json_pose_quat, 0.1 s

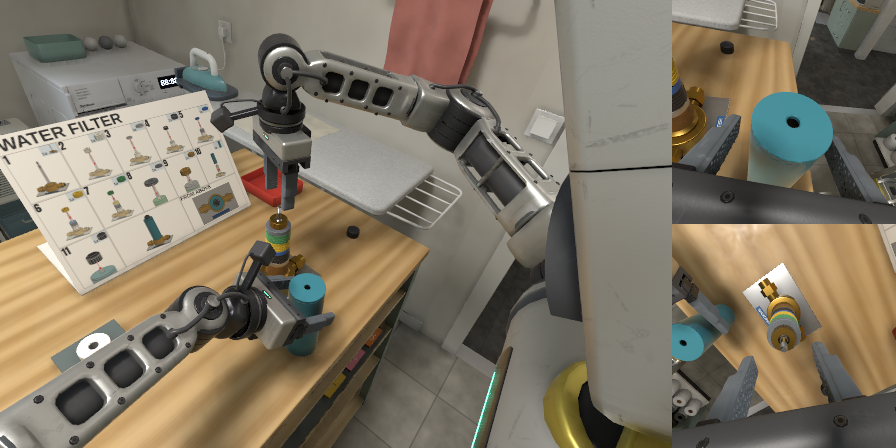R 490 -208 239, 0 -1 -100, 91 -41 0, 56. L 364 -137 119, -21 -84 -50, -97 24 0, 84. Base. Camera 171 179 584, 36 -69 -63, -83 -54 13
{"right": {"position": [0.490, -0.208, 0.239], "rotation": [0.002, 0.841, 0.541, -0.001], "gripper": 0.056}, "left": {"position": [0.364, -0.137, 0.119], "rotation": [0.396, 0.534, -0.680, 0.309], "gripper": 0.084}, "base": [0.000, 0.000, 0.000]}

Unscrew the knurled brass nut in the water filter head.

{"right": {"position": [0.490, -0.209, 0.221], "rotation": [-0.002, 0.852, 0.523, -0.002]}, "left": {"position": [0.370, -0.116, 0.131]}}
